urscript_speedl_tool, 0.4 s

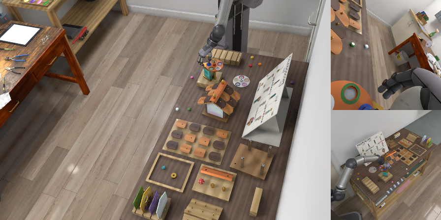R 52 1363 1445, 1 100 0, -92 1 -39, 27, tips 13 20 105, 20 60 105, 5 60 106, -8 34 56. Base. Camera 1527, -10 77 63, 99 13 0

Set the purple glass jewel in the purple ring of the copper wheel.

speedl(in_tool([0.048, -0.063, -0.164, 0.00, -0.01, -0.60]), a=5)
rq_move(163)
set_thumb([0.000, 0.003, -0.003])
set_index([0.000, 0.000, 0.000])
set_middle([0.000, 0.000, 0.000])
set_ring([0.000, 0.000, 0.000])
set_base([0.000, 0.000, 0.000])
